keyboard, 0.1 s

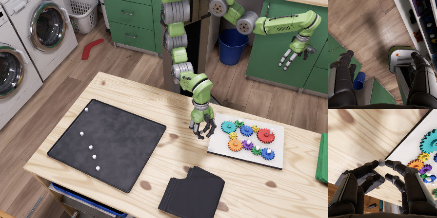R 131 1035 686, 9 97 -24, 93 0 36, 13, tips 18 -15 146, 18 14 146, -18 13 145, -18 -13 146. L 654 1051 1150, 0 100 0, -85 0 -52, 126, tips 18 74 147, 18 -74 147, -18 -74 147, -18 74 147. Base. Camera 1148, -3 78 62, 100 4 0

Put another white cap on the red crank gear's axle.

R> d18 w2 q2 x13
